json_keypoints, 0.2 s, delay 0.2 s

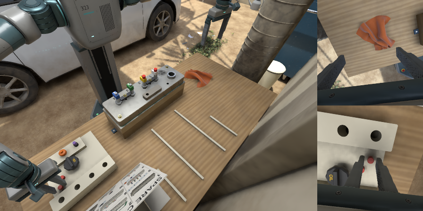R 574 -562 816, 0 0 -100, 0 -100 0, 29. L 544 446 1040, 0 0 -100, -18 -98 0, 128. Base. Camera 918 -356 1482, -43 43 -79, 70 72 1
{"right": {"points": [574.1, -562.0, 935.8, 573.6, -537.5, 815.9, 573.5, -586.2, 815.8]}, "left": {"points": [544.2, 446.2, 1160.0, 530.8, 373.9, 1039.9, 557.7, 519.0, 1040.1]}, "base": [0.0, 0.0, 0.000]}

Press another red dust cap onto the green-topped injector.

{"right": {"points": [574.0, -561.7, 920.2, 573.7, -537.2, 800.3, 573.5, -585.9, 800.2]}, "left": {"points": [544.0, 446.4, 1160.1, 530.7, 373.8, 1040.1, 557.6, 519.0, 1040.1]}, "base": [-0.1, 0.1, 0.000]}
